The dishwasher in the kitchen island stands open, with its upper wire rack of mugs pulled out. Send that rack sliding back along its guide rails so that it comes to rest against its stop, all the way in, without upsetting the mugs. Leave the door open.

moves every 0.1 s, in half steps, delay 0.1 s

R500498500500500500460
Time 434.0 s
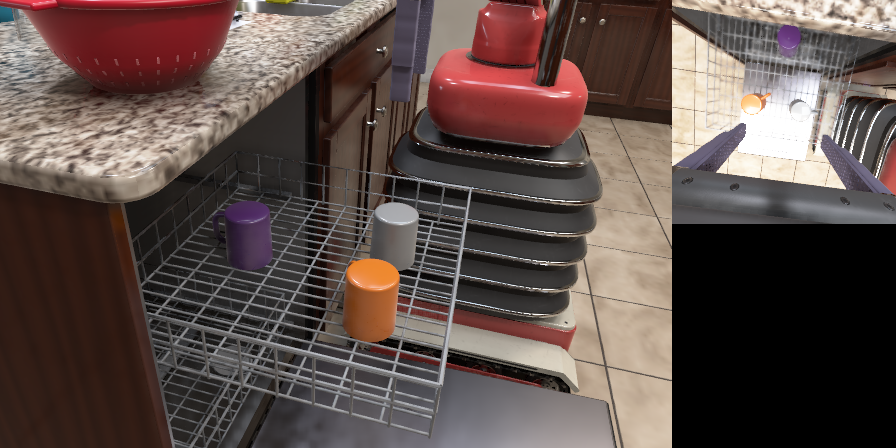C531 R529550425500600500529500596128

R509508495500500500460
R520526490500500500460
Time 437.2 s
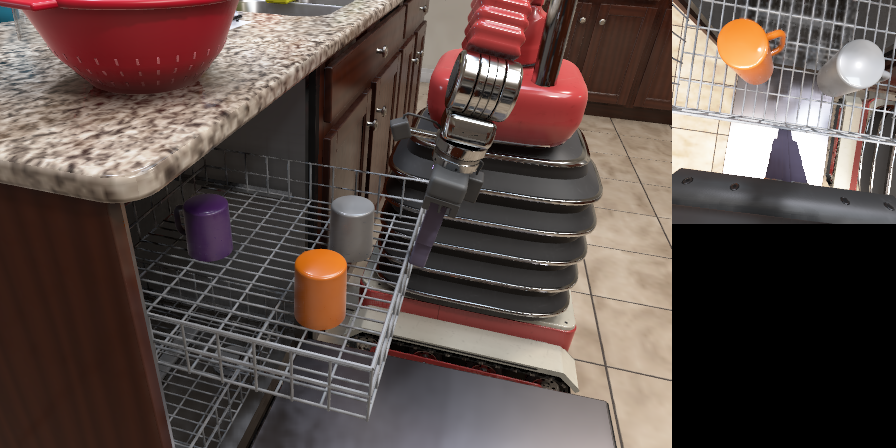C531 R535615413480598506528500596000

R415504528512500539500
R421504526511500537500
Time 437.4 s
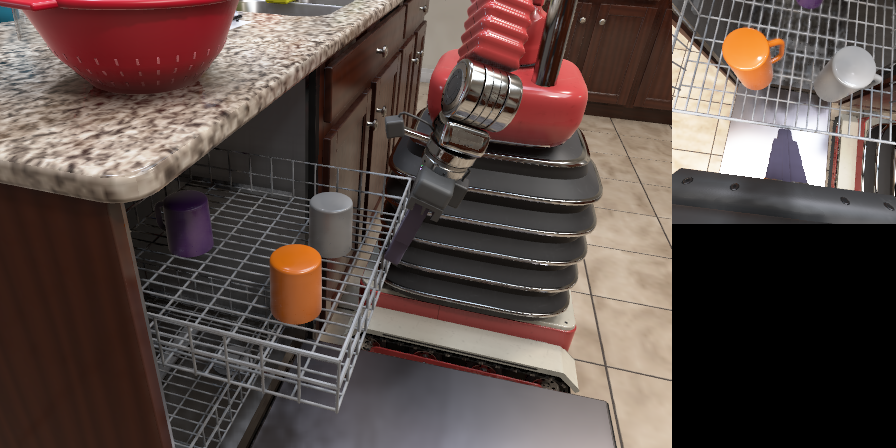C531 R526615416466594510529500596000

R422502524510500538500
R421502526510500538500
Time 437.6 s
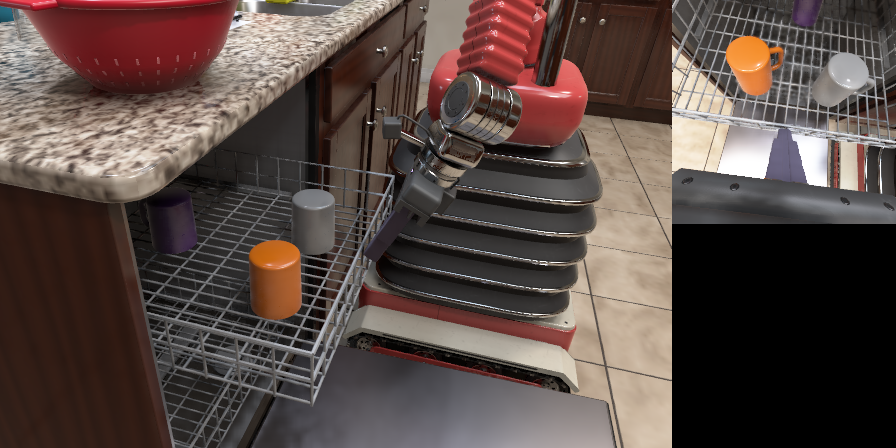C531 R518616418455588514529500596000

R418502527512500539500
R410502530513500537500
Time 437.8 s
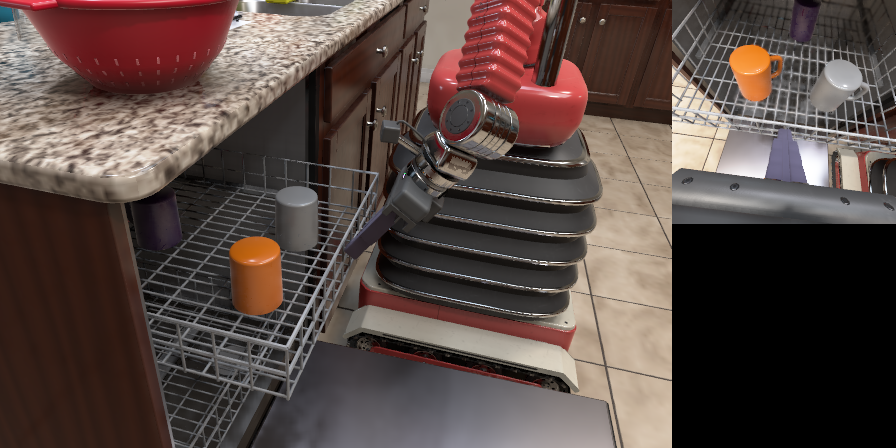C531 R510616421443580517529500596000

R400502532511500537500
R397502535510500529500
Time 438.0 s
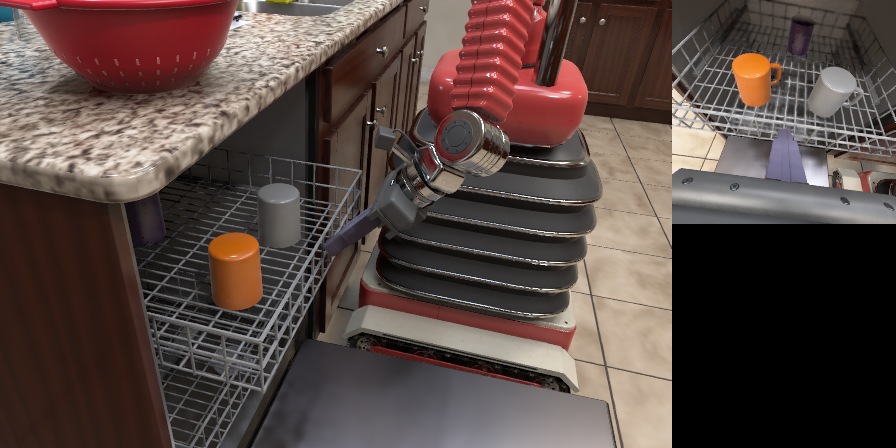C531 R498616424431569521529500596000

R399500534507500521500
R407500531505500513500
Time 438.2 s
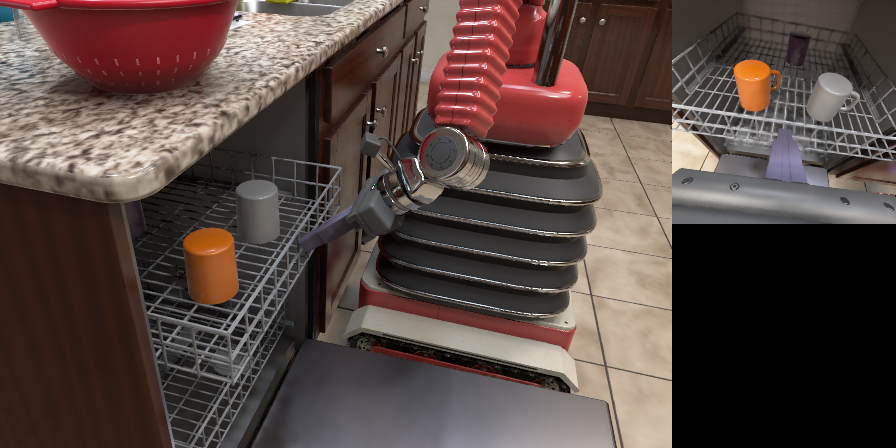C531 R491617426426564522529500596000

R415498528
R427498523
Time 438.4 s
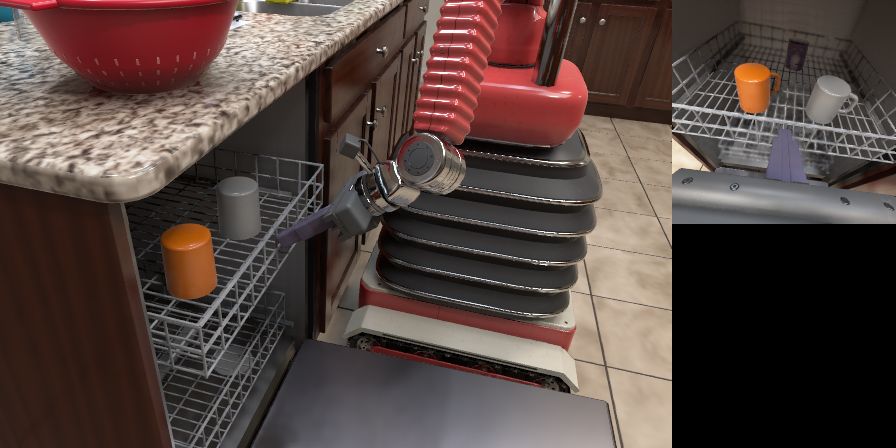C531 R482617429424560523529500596000

R437498521
R447498517
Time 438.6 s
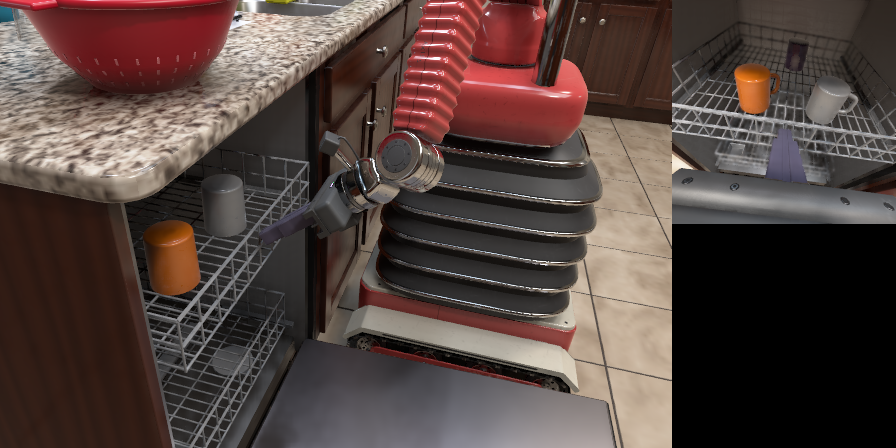C531 R475617431424560523529500596000

R455498514
R465498512
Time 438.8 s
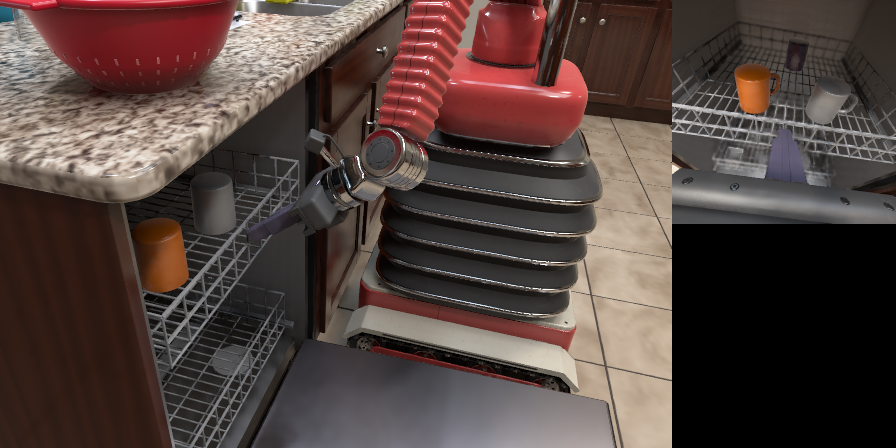C531 R469617433424560523529500596000

R476498508
R484498506
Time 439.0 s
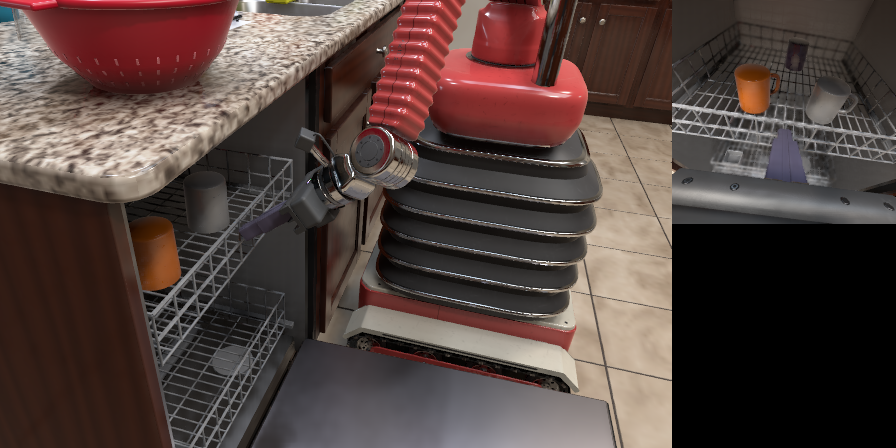C531 R467617433424560523529500596000

hold
hold
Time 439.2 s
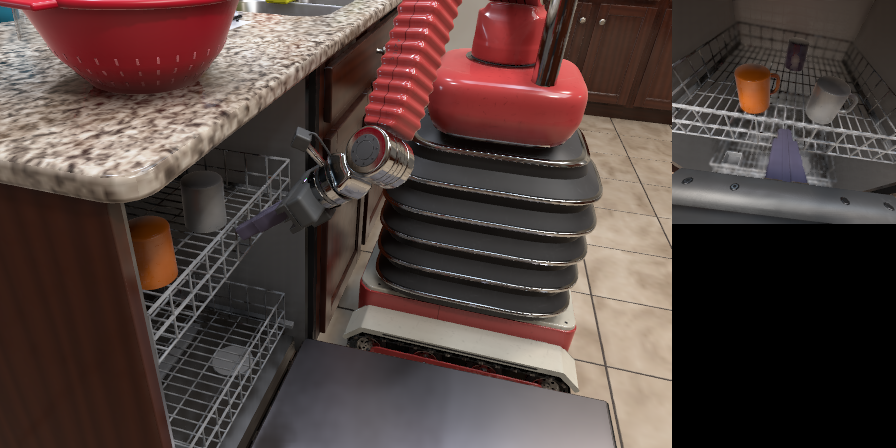C531 R466617434424560523529500596000

hold
R525496494500500500540
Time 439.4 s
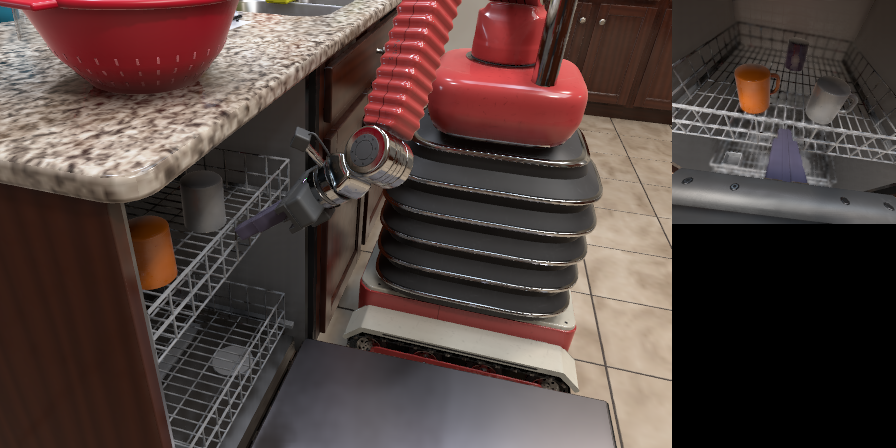C531 R466617434424560523529500596000

R554492484500500500540
R581484475500500500540
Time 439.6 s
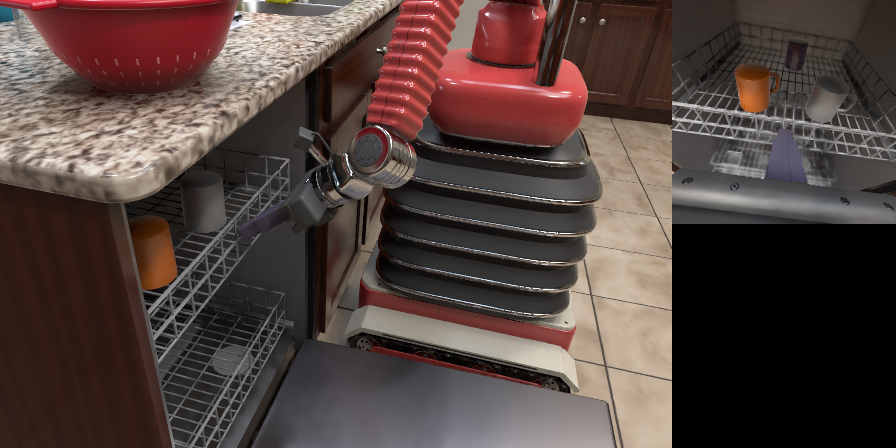C531 R469616433424560523529500596000

R589474472500500500540
R592466471500500500540
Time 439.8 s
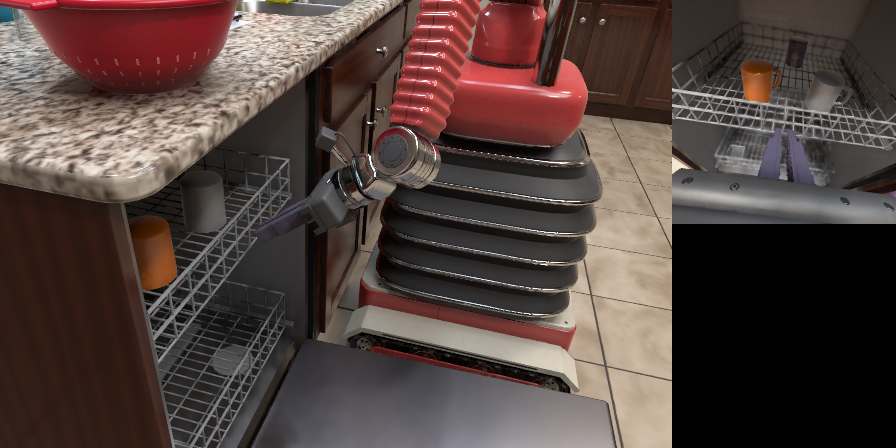C531 R477615431423560523529500596014

R589460472500500500540
R585456475501502498540
